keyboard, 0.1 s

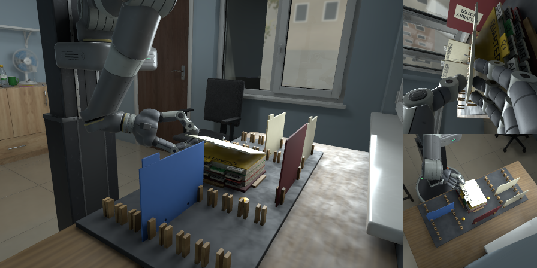R -23 220 765, 98 20 10, -17 96 -24, 7, tips 0 -17 175, 30 14 178, 0 13 178, -30 12 178. Base. Camera 342, 1 27 96, 100 -4 0

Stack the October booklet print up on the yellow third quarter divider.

> a9 f5 w4 x1
